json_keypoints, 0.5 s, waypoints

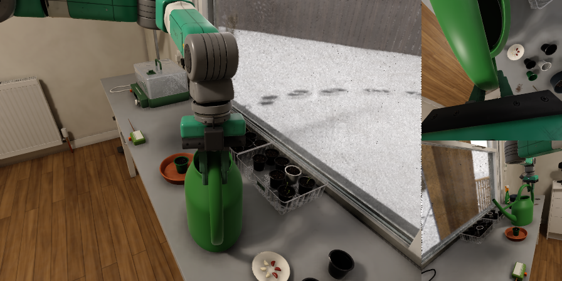R 314 -447 1039, -6 -15 -99, 91 -41 0, 26. Camera 142 -794 1375, 36 76 -54, 89 -45 -3
{"arm": {"points": [321.6, -429.1, 1157.7, 292.9, -437.9, 1039.3, 334.8, -456.5, 1039.4]}}

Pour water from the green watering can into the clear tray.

{"arm": {"points": [321.4, -428.0, 1157.6, 304.7, -443.0, 1039.3, 323.0, -451.2, 1039.4]}}
